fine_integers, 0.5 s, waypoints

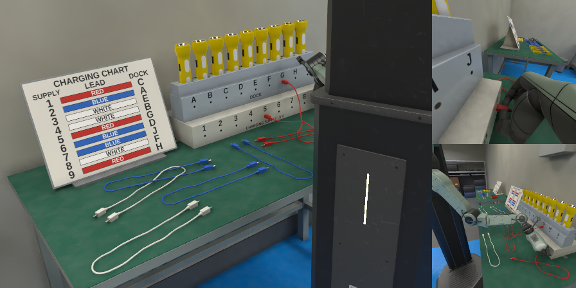R 597 526 27, 18 46 -87, 94 -35 0, 1, tips 21 40 129, 24 67 131, 8 54 76, -14 52 67. Base. Camera -891 -286 599, 67 62 -40, 66 -75 -7
59721,52565,2683,-22939,-15896,-6031,112,2116,4044,12874,2448,6699,13121,816,5434,7570,-1380,5237,6743,0,0,0

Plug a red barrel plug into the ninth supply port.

59611,52743,2642,-22912,-15913,-6043,0,2515,6139,11671,2908,4710,11786,817,5433,7581,-1377,5208,6673,7,0,10
